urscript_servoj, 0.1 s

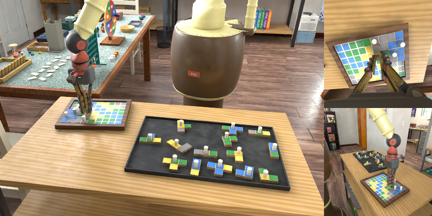R joints 28 49 25 71 1 36 138, 628 -317 55, 0 1 -100, 23 -97 0, 11. Torso joints 383. Camera 1436 409 668, -78 -37 -51, -43 90 0
servoj([0.4923, 0.8490, 0.4280, 1.2373, 0.0133, 0.6204, 2.4032])
rq_move(233)
set_torso([0.383])

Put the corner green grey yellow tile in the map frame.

servoj([0.4919, 0.8542, 0.4291, 1.2339, 0.0131, 0.6152, 2.4038])
rq_move(255)
